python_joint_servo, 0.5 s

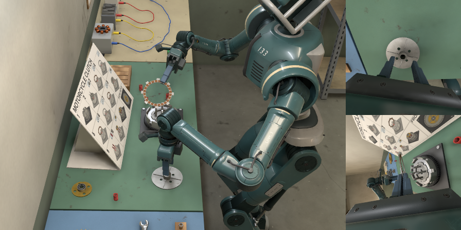R joints 22 34 -22 122 -110 62 56, 456 -69 157, 41 80 -44, 2 -49 -87, 3. L joints 44 52 -42 106 -113 105 23, 437 297 56, -1 0 -100, -27 -96 0, 46. Torso joints 375. Base. Camera 465 1459 1236, -3 -77 -63, -100 1 3
right.servo_j([0.393, 0.601, -0.383, 2.130, -1.926, 1.080, 0.974])
right.gripper.move(0.003)
left.servo_j([0.766, 0.911, -0.729, 1.846, -1.976, 1.835, 0.408])
left.gripper.move(0.046)
torso.move(0.375)
base.move(0.000, 0.000, 0.000)

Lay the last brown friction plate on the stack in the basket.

right.servo_j([0.139, 0.505, -0.356, 2.018, -1.723, 0.847, 0.738])
right.gripper.move(0.000)
